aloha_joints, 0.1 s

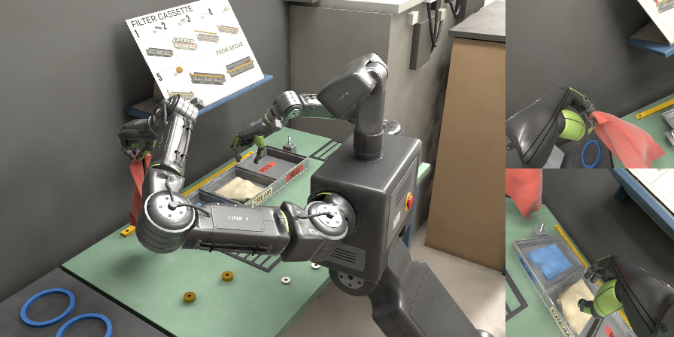R joints 77 61 -62 126 63 -74 45, 466 -186 184, 14 5 -99, 93 33 15, 40, tips 15 20 125, 24 75 126, 6 74 126, -10 40 66, -22 39 60. L joints 118 50 -87 108 66 -79 61, 541 198 353, 34 1 -94, -94 -1 -34, 0, tips 16 -43 122, 24 -57 124, 5 -56 124, -10 -43 56, -22 -42 51. Torso joints 366. Base. Camera -305 994 915, 47 -74 -48, -86 -52 -5
[2.066, 0.873, -1.521, 1.893, 1.156, -1.371, 1.056, 0.00, 0.016, -0.043, 0.122, 0.024, -0.057, 0.124, 0.005, -0.056, 0.124, -0.010, -0.043, 0.056, -0.022, -0.042, 0.051, 1.339, 1.061, -1.077, 2.206, 1.099, -1.296, 0.780, 0.41, 0.015, 0.020, 0.125, 0.024, 0.075, 0.126, 0.006, 0.074, 0.126, -0.010, 0.040, 0.066, -0.022, 0.039, 0.060, 0.366, 0.000, 0.000, 0.000]

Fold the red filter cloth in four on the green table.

[2.066, 0.873, -1.521, 1.893, 1.156, -1.371, 1.056, 0.00, 0.018, -0.064, 0.112, 0.022, -0.046, 0.120, 0.005, -0.045, 0.119, -0.011, -0.042, 0.056, -0.021, -0.042, 0.051, 1.339, 1.061, -1.077, 2.206, 1.100, -1.296, 0.780, 0.41, 0.015, 0.020, 0.125, 0.024, 0.075, 0.126, 0.006, 0.074, 0.126, -0.010, 0.040, 0.066, -0.021, 0.039, 0.060, 0.366, 0.000, 0.000, 0.000]
